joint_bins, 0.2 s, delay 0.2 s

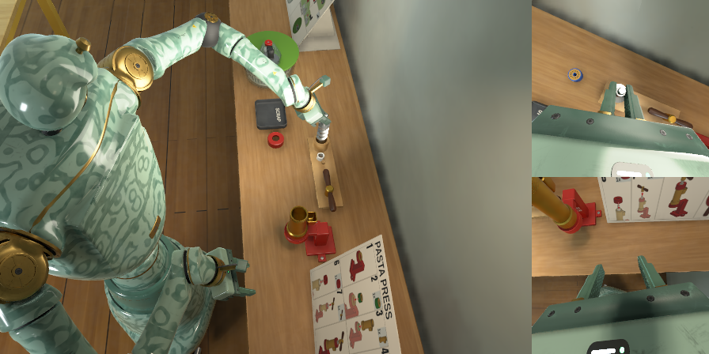R joints 46 34 -74 126 52 -97 -97, 403 -56 176, 50 26 -82, 46 -89 0, 60. L joints 44 71 -60 96 55 -65 -93, 506 510 165, 51 31 -80, 50 -86 -1, 15. Torso joints 409. Camera 533 -356 1198, -13 50 -85, 97 24 -1

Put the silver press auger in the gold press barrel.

128 128 128 128 128 128 128 139 136 130 131 150 145 112 120 0 128
